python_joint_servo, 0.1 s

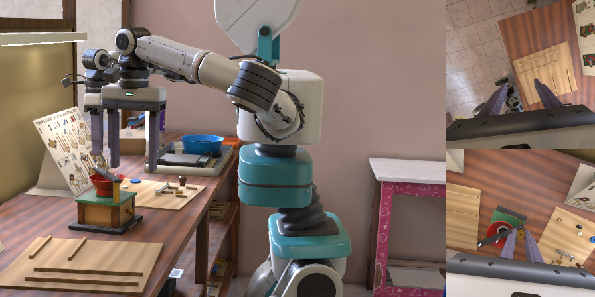R joints 105 18 -96 69 -77 94 -130, 545 -101 205, -1 0 -100, 0 -100 0, 22. L joints 148 70 -126 110 -67 102 113, 370 370 273, 0 0 -100, 97 -24 0, 75. Torso joints 320. Base. Camera 170 1712 573, 1 -98 -19, -100 -1 3
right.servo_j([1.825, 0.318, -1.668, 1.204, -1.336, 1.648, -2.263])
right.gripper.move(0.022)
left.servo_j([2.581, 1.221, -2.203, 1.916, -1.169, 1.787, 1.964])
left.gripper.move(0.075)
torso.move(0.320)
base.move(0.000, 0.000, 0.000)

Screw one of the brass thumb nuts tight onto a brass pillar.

right.servo_j([1.805, 0.321, -1.674, 1.214, -1.350, 1.627, -2.272])
right.gripper.move(0.011)
left.servo_j([2.582, 1.222, -2.203, 1.916, -1.168, 1.787, 1.964])
